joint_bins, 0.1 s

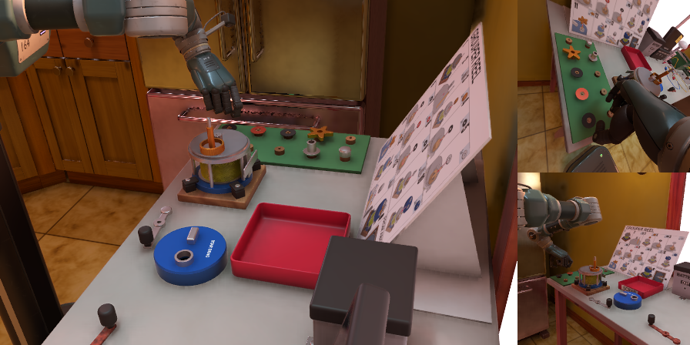R joints 90 -1 -109 99 -113 103 -24, 456 97 60, 7 5 -100, 60 -80 0, 26, tips 16 18 106, 16 76 107, 6 44 74, -10 40 66, -22 40 59. Torso joints 714. Base. Camera 640 -951 554, -10 85 -52, 99 8 -6

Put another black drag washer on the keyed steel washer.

117 127 133 123 118 133 127 71 128 128 128 128 128 128 128 128 128 128 128 128 128 128 128 127 128 128 128
